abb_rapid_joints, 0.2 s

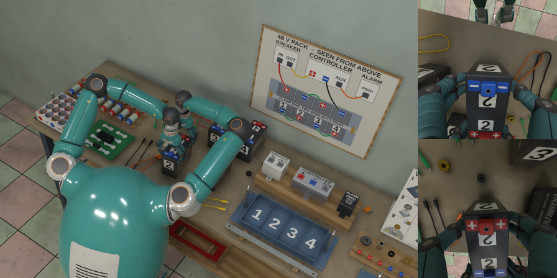R joints 132 57 -96 101 -67 79 -14, 484 -93 132, 0 0 -100, -14 -99 0, 69, tips 0 -45 145, 12 41 147, -12 41 147. L joints 147 32 -100 101 -55 68 170, 372 -78 132, -1 0 -100, 13 99 0, 69, tips 0 45 145, 12 -41 147, -12 -41 147. Torso joints 419. Base. Camera -827 -514 1603, 67 15 -73, 28 -96 5
T_ROB_R: MoveAbsJ [131.9,56.6,-95.8,101.0,-66.9,79.4,-14.4], vmax, fine, tool0;
T_ROB_R: g_MoveTo 69.0;
T_ROB_R: Set_thumb [0.0,-44.7,145.3];
T_ROB_R: Set_index [11.5,41.3,146.8];
T_ROB_R: Set_middle [-11.5,41.4,146.8];
T_ROB_L: MoveAbsJ [146.8,31.6,-100.1,101.3,-55.0,67.6,170.0], vmax, fine, tool0;
T_ROB_L: g_MoveTo 69.0;
T_ROB_L: Set_thumb [0.0,44.9,145.1];
T_ROB_L: Set_index [11.5,-41.1,146.8];
T_ROB_L: Set_middle [-11.5,-41.2,146.8];
Set_torso [418.8];
Set_base [0.0,0.0,0.0];

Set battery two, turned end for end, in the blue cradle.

T_ROB_R: MoveAbsJ [132.3,56.9,-95.5,101.4,-66.4,79.9,-14.2], vmax, fine, tool0;
T_ROB_R: g_MoveTo 54.5;
T_ROB_R: Set_thumb [0.0,-0.6,130.8];
T_ROB_R: Set_index [11.5,4.4,136.8];
T_ROB_R: Set_middle [-11.5,4.4,136.8];
T_ROB_L: MoveAbsJ [147.1,31.9,-99.8,101.3,-54.7,68.1,170.1], vmax, fine, tool0;
T_ROB_L: g_MoveTo 54.2;
T_ROB_L: Set_thumb [0.0,1.2,131.8];
T_ROB_L: Set_index [11.5,-4.1,137.2];
T_ROB_L: Set_middle [-11.5,-4.1,137.2];
Set_torso [419.9];
